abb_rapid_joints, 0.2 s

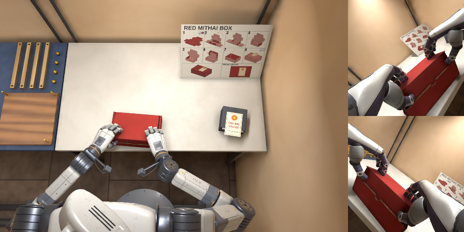R joints 4 43 -52 129 -17 -50 62, 415 -76 907, 35 25 -90, 87 26 41, 44, tips 16 18 124, 21 78 125, 4 77 124, -13 73 122, -27 74 109. L joints -8 32 -32 128 3 -42 29, 423 73 907, 32 -29 -90, -84 35 -41, 43, tips 17 -20 124, 21 -79 125, 4 -79 125, -12 -76 122, -28 -75 109. Torso joints 786. Base. Camera 134 -192 2188, 29 1 -96, 2 -100 0
T_ROB_R: MoveAbsJ [4.5,42.8,-52.4,129.5,-17.4,-49.7,62.4], vmax, fine, tool0;
T_ROB_R: g_MoveTo 44.1;
T_ROB_R: Set_thumb [16.3,18.4,124.3];
T_ROB_R: Set_index [20.6,77.6,124.8];
T_ROB_R: Set_middle [4.2,77.5,124.4];
T_ROB_R: Set_ring [-12.5,73.5,121.7];
T_ROB_R: Set_little [-27.3,74.2,109.5];
T_ROB_L: MoveAbsJ [-7.8,31.6,-32.4,127.6,3.4,-42.1,28.8], vmax, fine, tool0;
T_ROB_L: g_MoveTo 43.2;
T_ROB_L: Set_thumb [17.1,-20.5,124.0];
T_ROB_L: Set_index [20.6,-78.9,125.5];
T_ROB_L: Set_middle [4.0,-78.6,125.3];
T_ROB_L: Set_ring [-12.2,-75.7,121.9];
T_ROB_L: Set_little [-27.6,-74.5,109.0];
Set_torso [785.7];
Set_base [0.0,0.0,0.0];

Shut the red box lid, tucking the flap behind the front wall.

T_ROB_R: MoveAbsJ [12.2,43.1,-55.1,130.1,-1.7,-58.5,55.3], vmax, fine, tool0;
T_ROB_R: g_MoveTo 41.3;
T_ROB_R: Set_thumb [15.8,20.6,123.9];
T_ROB_R: Set_index [20.6,77.2,124.4];
T_ROB_R: Set_middle [4.2,76.1,125.2];
T_ROB_R: Set_ring [-12.5,73.3,121.6];
T_ROB_R: Set_little [-27.4,73.8,109.5];
T_ROB_L: MoveAbsJ [-0.5,32.8,-35.5,127.8,11.7,-55.5,26.9], vmax, fine, tool0;
T_ROB_L: g_MoveTo 40.7;
T_ROB_L: Set_thumb [16.5,-22.2,123.9];
T_ROB_L: Set_index [20.6,-78.4,125.5];
T_ROB_L: Set_middle [4.0,-76.5,124.3];
T_ROB_L: Set_ring [-12.2,-75.0,121.8];
T_ROB_L: Set_little [-27.6,-74.7,109.0];
Set_base [0.0,0.1,0.0];
